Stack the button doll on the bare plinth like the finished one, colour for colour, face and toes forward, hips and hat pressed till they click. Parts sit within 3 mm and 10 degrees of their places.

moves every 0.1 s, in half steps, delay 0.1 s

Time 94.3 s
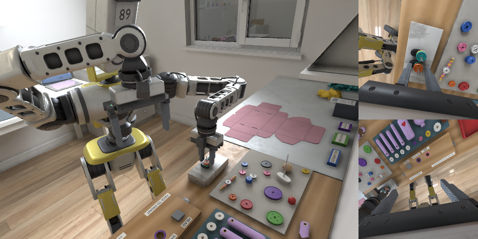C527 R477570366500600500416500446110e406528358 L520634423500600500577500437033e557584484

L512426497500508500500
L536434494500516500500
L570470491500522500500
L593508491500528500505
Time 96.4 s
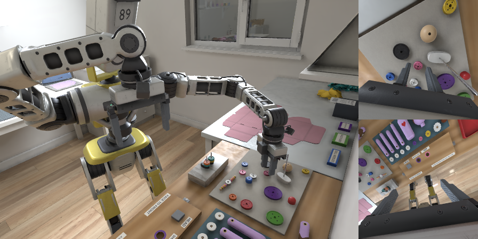C527 R477570366500600500416500446110e406528358 L576642416500600500523500403038e557583486

L500520500
L500514500
L500508500
hold
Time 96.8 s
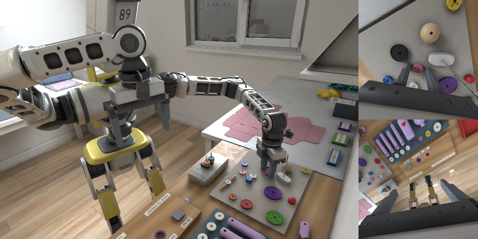C527 R477570366500600500416500446110e406528358 L575646416500600500523500403038e556584485

hold
L500500500500500500462
hold
hold
hold
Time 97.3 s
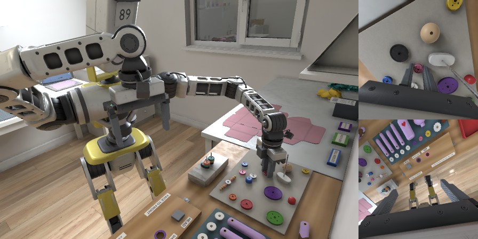C527 R477570366500600500416500446110e406528358 L575646416500600500523500403024e556584485

L498490501500498500500
L496472501500496500500
L481454506500490500500
L455442512500482500500
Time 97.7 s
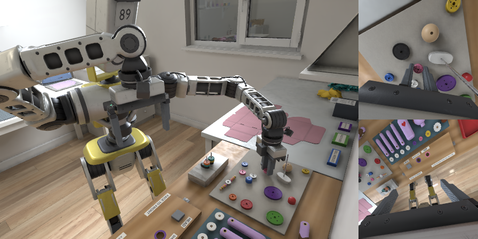C527 R477570366500600500416500446110e406528358 L574641417500600500527500404024e556583487

L431444517500474500500
L418454520501468502500
L414464522501464502500
L412470522501464502500
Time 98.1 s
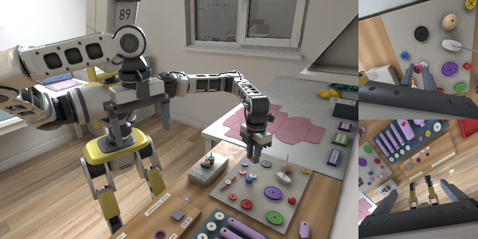C527 R477570366500600500416500446110e406528358 L559631420501600500545500410024e556580491

L409476521501464502500
L408480522501464502500
L408484522501466502500
L410486523501470502500
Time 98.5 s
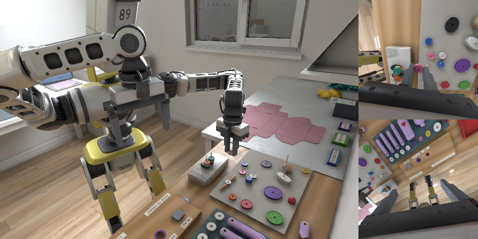C527 R477570366500600500416500446110e406528358 L537626426500600500569500428024e555578495

L423490518500478500500
L445496513500486500500
L469498508501492502500
L488500503
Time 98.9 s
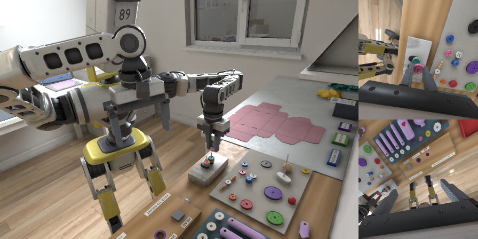C527 R477570366500600500416500446110e406528358 L525624429500600500577500436024e556579493

hold
hold
L500500500
L500504500
L500514500
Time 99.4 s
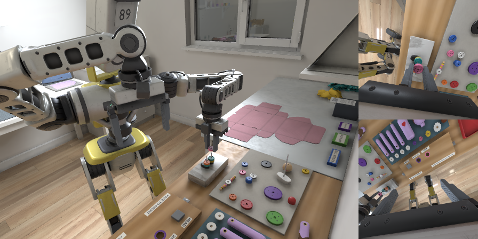C527 R477570366500600500416500446110e406528358 L525624429500600500577500436024e556579493

L500520500
L500518500
L498520501
L500526500
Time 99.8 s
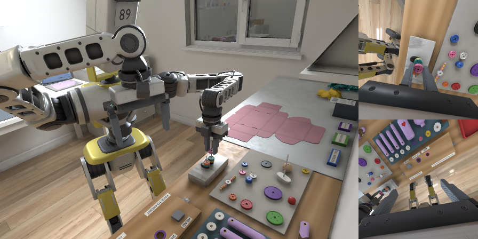C527 R477570366500600500416500446110e406528358 L525628429500600501577500436024e555580493

L500528500
L500522500
L500514500
hold
